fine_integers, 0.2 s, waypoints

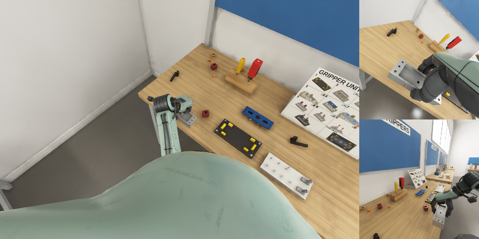R 586 132 100, 0 0 -100, 90 -43 0, 51, tips 20 20 149, 30 90 150, 8 91 150, -14 52 67. Base. Camera 95 17 887, 49 12 -86, 24 -97 0
58634,13184,10040,26580,16710,25,5145,1961,1998,14857,3032,9038,14984,789,9068,14988,-1353,5221,6694,0,0,0

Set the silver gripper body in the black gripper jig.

58612,12704,10247,26585,16714,29,3696,2254,5831,13843,2900,7063,14559,739,7228,14446,-1350,5225,6686,1,0,-2
